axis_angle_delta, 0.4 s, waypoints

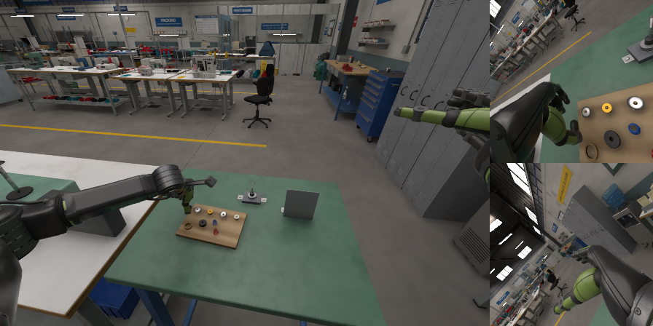R 478 -186 448, 84 55 2, 54 -83 11, 96, tips 15 -12 123, 21 106 124, 4 106 125, -13 107 122, -28 104 102. L 545 327 44, 2 3 -100, -94 -34 -3, 22, tips 17 -21 106, 17 -73 108, 6 -44 75, -10 -40 66, -22 -39 59. Base. Camera 109 22 538, 81 21 -54, 25 -97 0

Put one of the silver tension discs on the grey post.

right position: 0.0 0.0 0.0
left position: 0.1 -0.3 -0.2; gripper: 2.2; thumb: -0.1 -0.1 0.0; index: 0.0 0.0 -0.1; middle: 0.0 0.0 0.0; ring: 0.0 0.0 0.0; little: 0.0 0.0 0.0
base: 0.0 0.0 0.0
